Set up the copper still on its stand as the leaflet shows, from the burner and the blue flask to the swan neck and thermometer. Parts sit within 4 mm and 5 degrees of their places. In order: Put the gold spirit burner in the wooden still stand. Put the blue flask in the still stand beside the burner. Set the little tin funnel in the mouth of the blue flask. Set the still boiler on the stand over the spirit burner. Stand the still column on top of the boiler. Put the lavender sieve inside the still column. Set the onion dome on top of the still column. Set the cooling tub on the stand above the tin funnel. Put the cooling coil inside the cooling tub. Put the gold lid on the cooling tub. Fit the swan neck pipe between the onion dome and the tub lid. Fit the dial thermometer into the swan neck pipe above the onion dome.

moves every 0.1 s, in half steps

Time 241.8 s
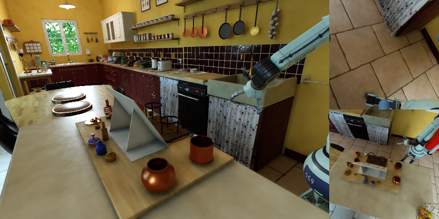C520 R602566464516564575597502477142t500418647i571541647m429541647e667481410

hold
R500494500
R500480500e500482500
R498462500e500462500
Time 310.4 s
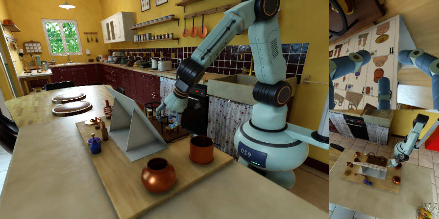C520 R499575425465586536453517413042t500471647i525515647m475514646e585470432

B500510500
hold
hold
hold
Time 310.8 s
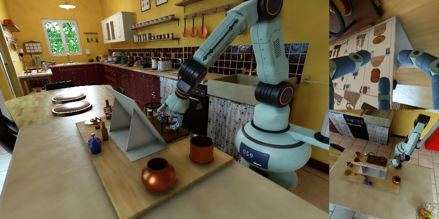C520 R500575423465586536453517413042t500471647i525515647m475514646e587470430

hold
hold
hold
hold
hold
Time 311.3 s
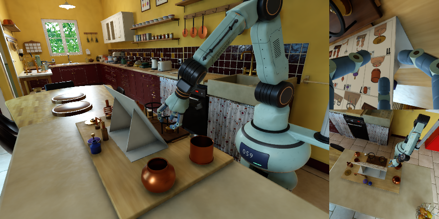C520 R500575424465586536453517413042t500471647i525515647m475514646e587470430

R491492485504494499500
R484482467508488500500
R478474449511482499500
R477468434515478498500
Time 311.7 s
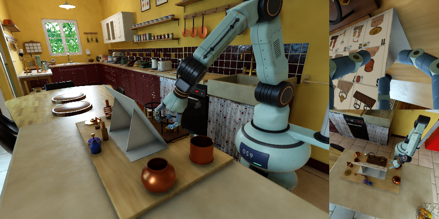C520 R497572417462585537461522411042t500471647i525515647m475514646e586471428

R474464423519474499500
R466464413521470497500
R451482417521470497500
R435504430521470497500
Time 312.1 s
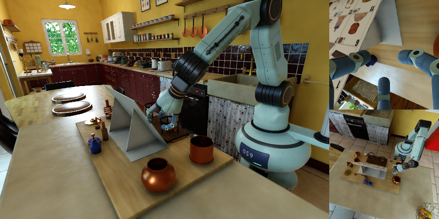C520 R489565400456580541480536409042t500471647i525515647m475514646e581476419

R422530449523472498500
R415548468523472498500
R415560485524472496500
R416566497526472496500
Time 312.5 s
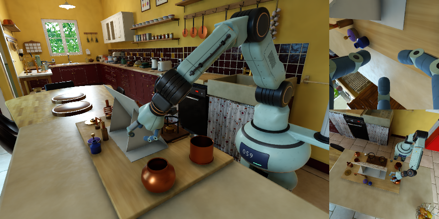C520 R472574392450574545501553415042t500471647i525515647m475514646e567489409

R416566508525474498500
R416560514525474498500
R411554525528474497500
R411544535528476497500
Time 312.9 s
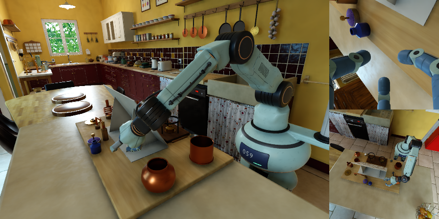C520 R453587395443566549518568429042t500471647i525515647m475514646e555505405

R412528548526476496500
R415514557528476497500
R421498567528478497500
R430488571528480495500
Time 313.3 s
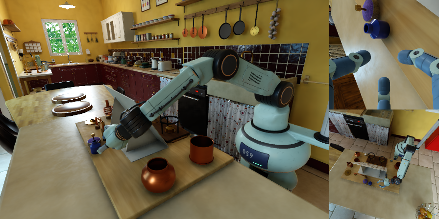C520 R435590406437558552531580448042t500471647i525515647m475514646e546517409

R440486565526484496500
R449490553521486497500
R461496542517490498500
R472498528511494499500
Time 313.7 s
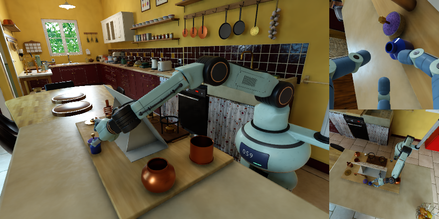C520 R424588418434551555538586465042t500471647i525515647m475514646e541523414

R486500515506496500500
hold
hold
hold
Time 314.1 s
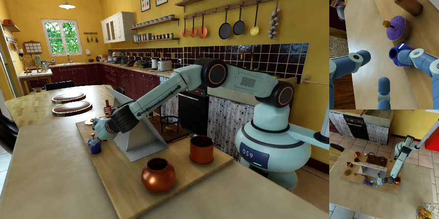C520 R422588420433550555539587469042t500471647i525515647m475514646e540524415

R492512506
R483522512
R477532519
R474532520
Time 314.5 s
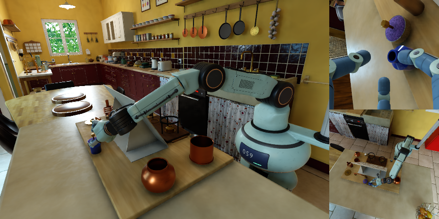C520 R419592422433550555539587468042t500471647i525515647m475514646e538529416

R477530519
R480524515
R482520514
R485516511
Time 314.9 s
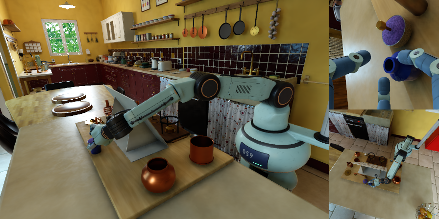C520 R415597426433550555539587468042t500471647i525515647m475514646e535538418

R492510506
hold
hold
Rt500505500i496497500m505497500
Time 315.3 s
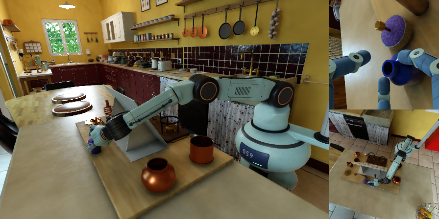C520 R414598427433550555539587468042t500471647i525515647m475514646e534540418

Rm509495500
Rt500505500i496497500m504498500
Rt500505500i495497500m505498500
Rt500505500i495498500m503499500
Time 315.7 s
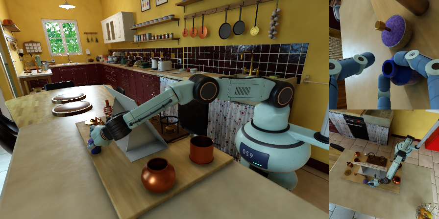C520 R414598427433550555539587468028t500478647i520511647m481511647e534540418

Rt500501499i498499499m503498499
Rt500502499i496498498m505497498
hold
Rt500503499i495498498m505497498
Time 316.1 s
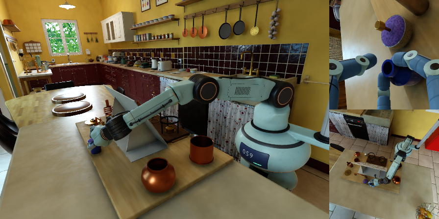C520 R414598427433550555539587468024t500481646i519510646m483509646e534540418

Rt500502500
hold
hold
R500498500
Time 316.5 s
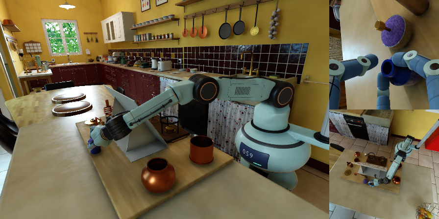C520 R414598427433550555539587468022t500482646i519510646m483508646e534540418

R500488500
R500476500
R500472500
R500474500
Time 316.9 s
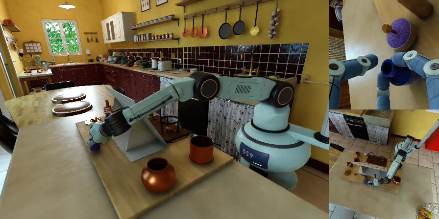C520 R414594427433550555539587468022t500482646i519510646m483508646e535537418

R500484500
hold
hold
hold
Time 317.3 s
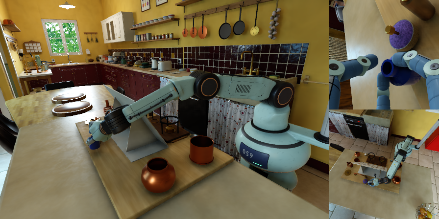C520 R414592427433550555539587468022t500482646i519510646m483508646e535536418

hold
R508492485500496500500
R517484467500492500500
R528478447500488500500
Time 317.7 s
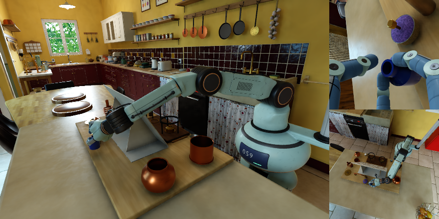C520 R416590422431550552540587470022t500482646i519510646m483508646e536532417

R535480435500484500500
R540480423500482500500
R546480415500480498500
R553480414500478498500
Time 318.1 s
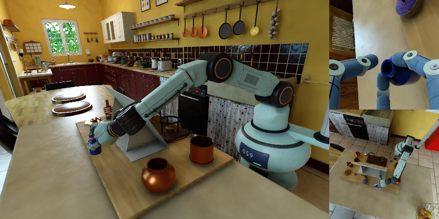C520 R425586404424550542544587477022t500482646i519510646m483508646e543519412

R557478420500480500500
R564476427500480500500
R573476432500478498500
R582474444500478498500
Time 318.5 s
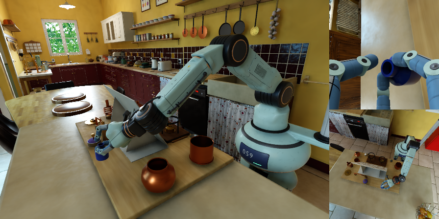C520 R439581388418550530547587484022t500482646i519510646m483508646e553505408

R587474456500480500500
R593472466500480500500
R596472471500480498500
R596472473500480498500
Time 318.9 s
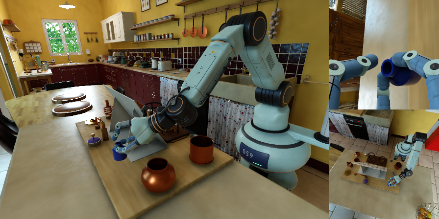C520 R459575380415549517549587492022t500482646i519510646m483508646e566490409

R593472474500480498500
R594468472502480499500
R592468470502480500500
R588468469500480500500
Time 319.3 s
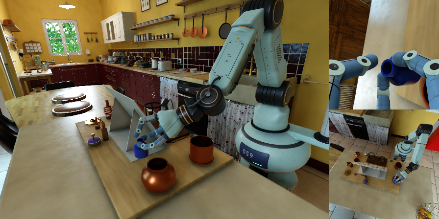C520 R480568373413549504549587501022t500482646i519510646m483508646e580478413

R589466467500480498500
R589464467500478498500
R587464466500478500500
R585466464500480500500
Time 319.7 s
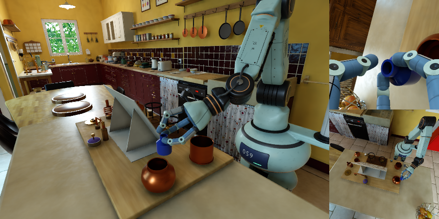C520 R499560365414549490548587509022t500482646i519510646m483508646e593470419

R581468465500482498500
R569472470500484498500
R558476475502486500500
R544484480502488500500
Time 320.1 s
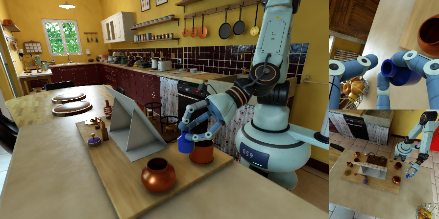C520 R514555359415549480547587515022t500482646i519510646m483508646e602466425

R531490485500492500500
R517496492
hold
hold
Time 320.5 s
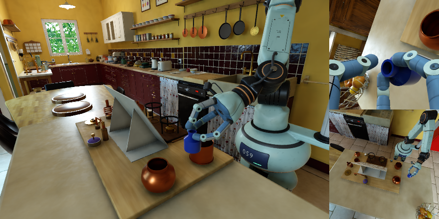C520 R517554358416549478547587516022t500482646i519510646m483508646e604465427

hold
hold
hold
B500499500
